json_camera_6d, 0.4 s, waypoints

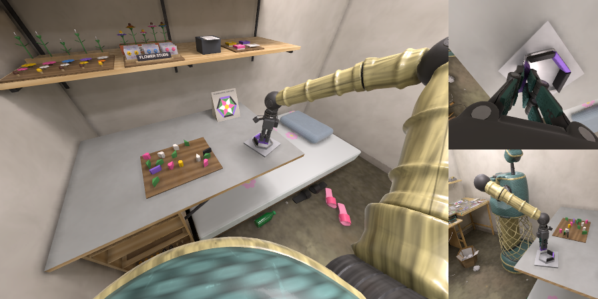R 237 -66 875, 0 72 69, 30 -66 69, 9. Base. Head -10 44. Camera 654, 0 -72 -70
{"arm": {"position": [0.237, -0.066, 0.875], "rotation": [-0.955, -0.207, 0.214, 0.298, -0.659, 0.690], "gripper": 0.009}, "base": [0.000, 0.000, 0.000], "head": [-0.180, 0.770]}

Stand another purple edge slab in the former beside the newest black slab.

{"arm": {"position": [0.236, -0.059, 0.885], "rotation": [-0.957, -0.200, 0.210, 0.290, -0.654, 0.699], "gripper": 0.007}, "base": [0.000, 0.000, 0.000], "head": [-0.180, 0.770]}
